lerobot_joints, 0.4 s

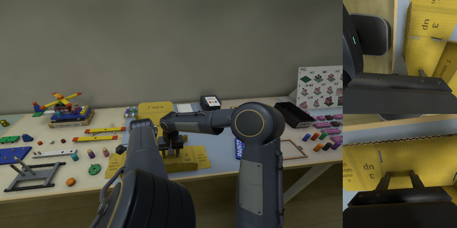R joints -14 42 12 90 -32 60 42, 487 -56 15, 1 0 -100, 0 100 0, 54. L joints -78 55 -75 104 -144 -68 83, 394 46 65, -3 0 -100, 100 0 -3, 0. Torso joints 347. Base. Camera 56 -11 614, 78 -9 -61, -11 -99 0
{"right_j1.pos": -13.7, "right_j2.pos": 42.3, "right_j3.pos": 12.3, "right_j4.pos": 90.2, "right_j5.pos": -31.5, "right_j6.pos": 59.9, "right_j7.pos": 42.2, "right_grip.pos": 49, "left_j1.pos": -78.4, "left_j2.pos": 55.2, "left_j3.pos": -75.5, "left_j4.pos": 103.7, "left_j5.pos": -143.6, "left_j6.pos": -68.0, "left_j7.pos": 83.0, "left_grip.pos": 0, "t1.pos": 347.2, "forward.pos": 0.0, "left.pos": 0.0, "turn_left.pos": 0.0}

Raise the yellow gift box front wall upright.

{"right_j1.pos": -13.3, "right_j2.pos": 43.4, "right_j3.pos": 12.0, "right_j4.pos": 91.2, "right_j5.pos": -31.7, "right_j6.pos": 58.5, "right_j7.pos": 42.1, "right_grip.pos": 49, "left_j1.pos": -69.0, "left_j2.pos": 57.5, "left_j3.pos": -72.5, "left_j4.pos": 99.9, "left_j5.pos": -142.2, "left_j6.pos": -65.4, "left_j7.pos": 78.3, "left_grip.pos": 0, "t1.pos": 346.0, "forward.pos": 0.0, "left.pos": 0.0, "turn_left.pos": 0.0}
